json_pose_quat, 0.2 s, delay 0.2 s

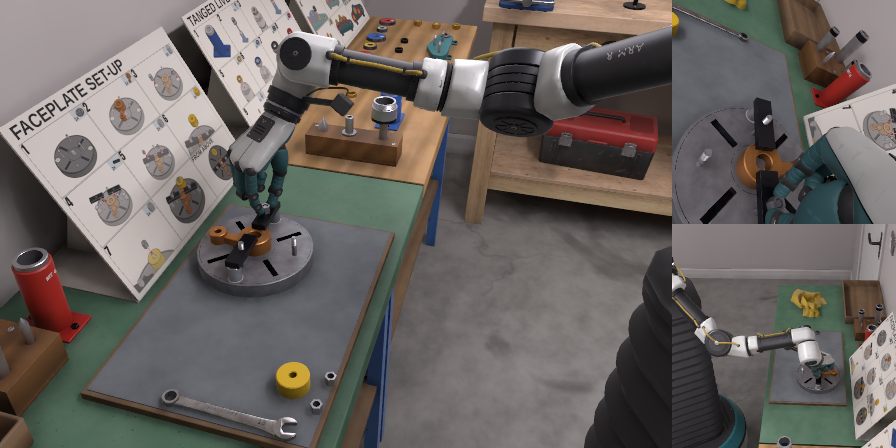R 475 -547 90, -1 -1 -100, 84 55 -1, 2, tips 14 35 124, 16 59 126, 6 44 74, -10 40 65, -21 39 59. Base. Camera 520 268 633, -15 -80 -58, -98 19 0
{"arm": {"position": [0.475, -0.547, 0.090], "rotation": [0.003, -0.476, -0.879, 0.004], "gripper": 0.002, "thumb": [0.014, 0.035, 0.124], "index": [0.016, 0.059, 0.126], "middle": [0.006, 0.044, 0.074], "ring": [-0.010, 0.040, 0.065], "little": [-0.021, 0.039, 0.059]}, "base": [0.000, 0.000, 0.000]}

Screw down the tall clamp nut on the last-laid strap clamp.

{"arm": {"position": [0.474, -0.547, 0.089], "rotation": [-0.001, -0.731, -0.682, 0.002], "gripper": 0.000, "thumb": [0.016, 0.048, 0.119], "index": [0.019, 0.041, 0.120], "middle": [0.006, 0.044, 0.070], "ring": [-0.010, 0.040, 0.060], "little": [-0.020, 0.039, 0.055]}}
